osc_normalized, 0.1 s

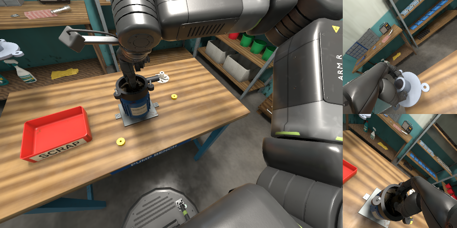R 496 -79 978, 0 0 -100, 100 1 0, 14, tips 15 31 124, 24 60 125, 6 60 125, -10 40 59, -21 40 53. L 686 251 1062, 0 0 -100, -100 0 0, 32, tips 15 -23 124, 24 -71 126, 6 -70 125, -11 -43 56, -22 -41 51. Base. Camera 156 -36 1244, 51 -32 -80, -43 -90 8

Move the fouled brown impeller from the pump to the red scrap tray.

[-0.003, -0.001, 0.084, 0.000, 0.000, 0.000, 1.00, 0.000, 0.000, 0.000, 0.000, 0.000, 0.000, 0.000, 0.000, 0.000, 0.000, 0.005, -0.007, 0.000, 0.000, 0.000, -0.002, 0.001, 0.002, 0.000, 0.000, 0.000, 0.63, 0.000, 0.000, 0.000, 0.000, 0.000, 0.000, 0.000, 0.000, 0.000, 0.000, 0.000, 0.000, 0.000, 0.000, 0.000, 0.000, 0.000, 0.000]
